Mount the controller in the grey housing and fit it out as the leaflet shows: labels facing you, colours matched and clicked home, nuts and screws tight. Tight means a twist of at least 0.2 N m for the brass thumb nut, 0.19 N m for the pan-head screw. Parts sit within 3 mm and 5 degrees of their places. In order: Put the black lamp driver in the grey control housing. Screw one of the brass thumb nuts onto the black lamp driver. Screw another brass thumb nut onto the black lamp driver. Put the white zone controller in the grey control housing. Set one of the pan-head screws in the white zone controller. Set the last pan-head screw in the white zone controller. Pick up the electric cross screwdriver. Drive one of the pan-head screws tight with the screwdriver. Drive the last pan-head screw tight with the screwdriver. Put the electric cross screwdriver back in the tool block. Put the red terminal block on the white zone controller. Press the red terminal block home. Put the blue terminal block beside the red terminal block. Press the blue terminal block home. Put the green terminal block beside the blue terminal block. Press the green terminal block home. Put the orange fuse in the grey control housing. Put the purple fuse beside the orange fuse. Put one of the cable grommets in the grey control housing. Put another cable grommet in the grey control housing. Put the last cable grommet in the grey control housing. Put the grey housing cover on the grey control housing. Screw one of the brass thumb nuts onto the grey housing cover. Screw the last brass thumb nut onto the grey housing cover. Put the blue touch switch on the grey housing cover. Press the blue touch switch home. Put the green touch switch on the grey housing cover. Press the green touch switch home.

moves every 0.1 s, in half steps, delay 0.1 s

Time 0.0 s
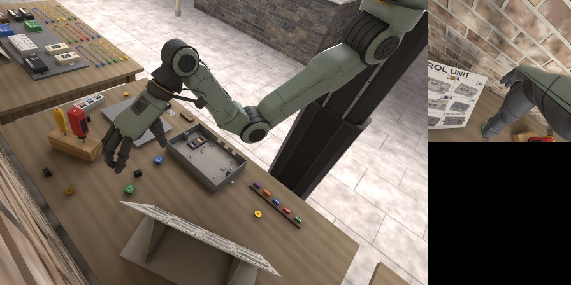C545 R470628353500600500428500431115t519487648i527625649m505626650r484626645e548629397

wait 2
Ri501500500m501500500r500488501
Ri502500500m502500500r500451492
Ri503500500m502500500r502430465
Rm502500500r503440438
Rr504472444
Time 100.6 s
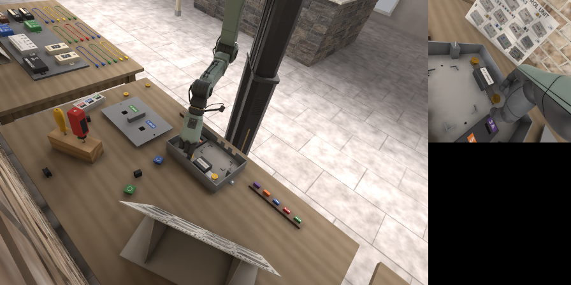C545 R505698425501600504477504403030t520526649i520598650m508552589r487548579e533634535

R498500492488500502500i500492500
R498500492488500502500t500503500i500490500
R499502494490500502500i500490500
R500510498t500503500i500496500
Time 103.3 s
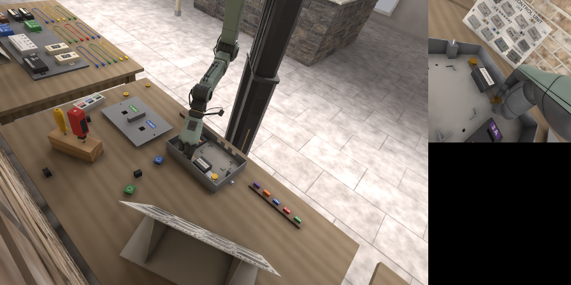C545 R504702423498600493476493403007t519537648i521574650m508552580r487549572e534634538

R498498500500534500500m500501497r500501497
R498500500500536502500
R500498500500536502500
R500498500500536500500m500502499r500501499
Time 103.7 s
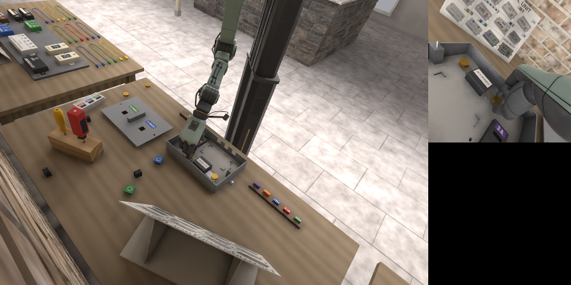C545 R504702423497600494454493412007t518537648i521574650m508553577r487550568e531634539

R498500500500536500500
R498500502500536500500t508532487
R498498502500536500500
R498498502500536500500
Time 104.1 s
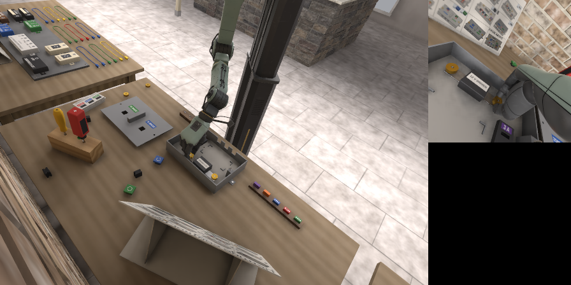C545 R505702422495600495432493427008t516537648i521574650m508554576r487551567e527634536

R498498502500536502500
R498498502500536502500t510532488
R498498502502536500500
R498498502502536500500
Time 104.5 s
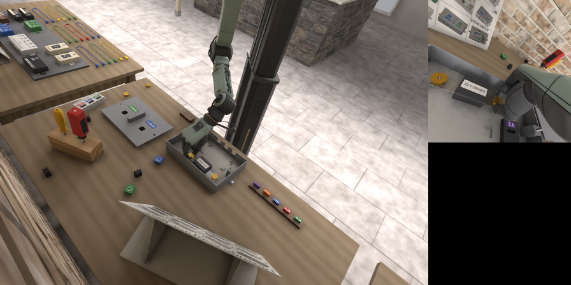C545 R505702422493600496415492448008t515537648i521574650m508554576r487551567e526635530

R499498504502538500500t512532488
R499498504502538500500
R499498504502538500500t514532488i505471488
R499498506502538500500
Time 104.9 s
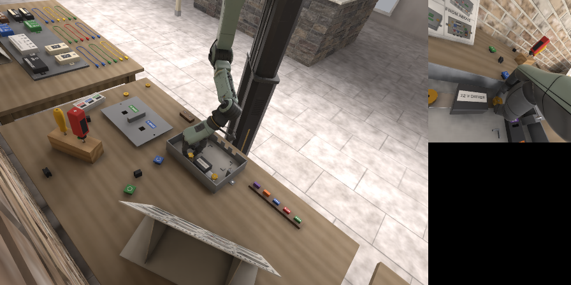C545 R504702422493600498404492473008t513537648i521574650m508554576r487551567e526636521

R501498504502536500500t516533487i502471487
R501498496500536500500i493471485
R501500494502536498500
R500498502502534498500t520532487i500471486
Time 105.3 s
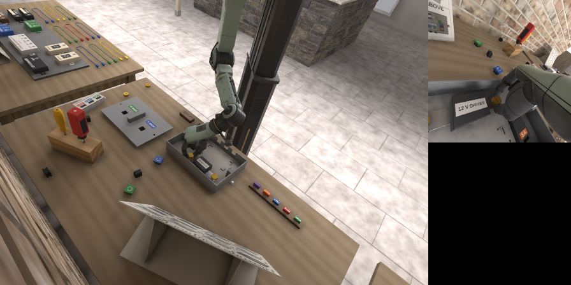C545 R504702423492600499400492500006t512538648i527573650m508554576r487551567e528636512

R499498506502522500500
Rt524533487i501472488
R502498508t524534487i503473489
hold
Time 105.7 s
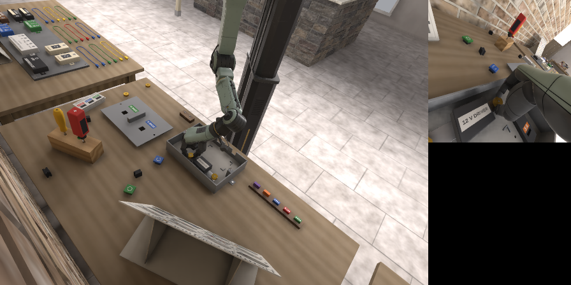C545 R504702422492600501401492515008t511537648i523572649m508554576r487551567e528636506

R500500502500500500500t523535486i503472488
Rt518534486i505474489
hold
hold
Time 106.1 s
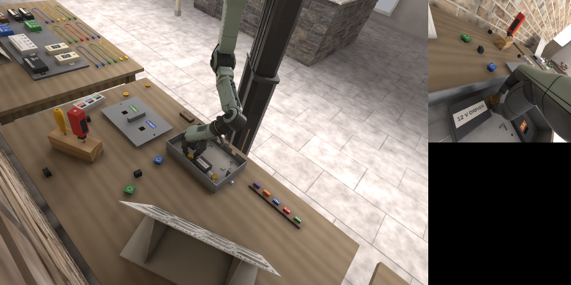C545 R504702424492600502401492515007t519537648i521573650m508554576r487551567e528636507

Rt513529490i503477491
Rt506512497i500490497
R499498488498502498500t500499500i499500500
Ri500501500
